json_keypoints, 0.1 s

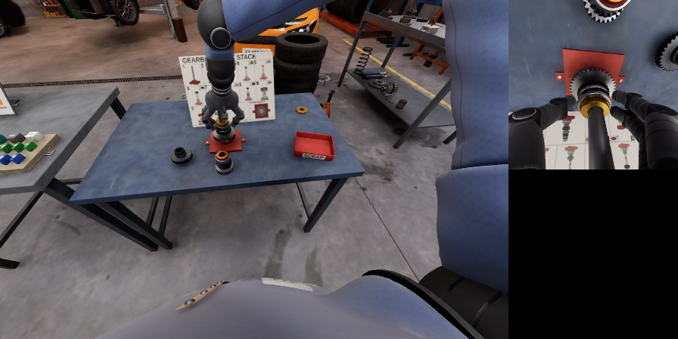R 726 82 107, 33 12 -94, -11 99 9, 61, tips 0 -42 176, 15 42 178, -15 41 178. Base. Camera 133 -8 525, 63 -4 -77, -6 -100 0
{"arm": {"points": [686.3, 67.2, 219.2, 729.9, 41.7, 103.1, 721.4, 121.5, 110.4], "thumb": [0.0, -41.6, 176.0], "index": [15.2, 41.6, 177.6], "middle": [-15.2, 41.5, 177.5]}, "base": [0.0, 0.0, 0.000]}

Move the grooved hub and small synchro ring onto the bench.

{"arm": {"points": [689.0, 67.7, 215.0, 733.2, 41.5, 99.0, 724.6, 123.1, 106.5], "thumb": [0.0, -43.5, 176.4]}, "base": [-0.1, 0.0, 0.000]}
